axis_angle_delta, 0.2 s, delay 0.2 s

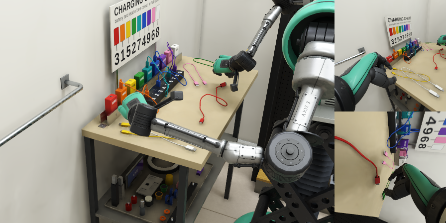R 389 -317 54, 0 -77 -64, 100 0 0, 15, tips 15 26 124, 15 68 126, 6 43 74, -10 40 66, -22 39 59. L 455 299 162, 5 -62 -78, -78 46 -42, 14, tips 15 -26 125, 15 -67 126, 7 -44 74, -10 -40 66, -21 -39 60. Base. Camera 17 1188 744, 33 -80 -50, -91 -40 4

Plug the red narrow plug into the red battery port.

right position: 0.1 0.0 0.5; rotation: -0.79 0.07 -0.61 0.2; gripper: 1.4; thumb: 0.0 0.0 0.0; index: 0.0 0.0 0.0; middle: 0.0 0.0 0.0; ring: 0.0 0.0 0.0; little: 0.1 0.1 -0.1
left position: 0.0 0.0 0.0; index: 0.0 0.0 0.0; middle: 0.0 0.0 0.0; little: -0.1 0.0 0.0
base: 0.0 0.0 0.0
